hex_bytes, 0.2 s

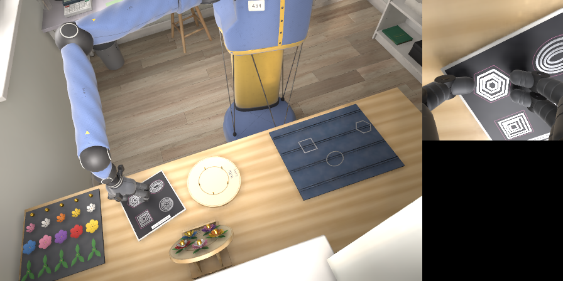R -464 1051 396, 1 100 1, 100 -1 7, 49, tips 0 -36 158, 15 33 160, -15 37 162. Base. Camera 1848, -11 84 53, 99 13 0

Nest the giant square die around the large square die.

8038007F5800800800B0980080C7FE8008008008007D37E5800800800
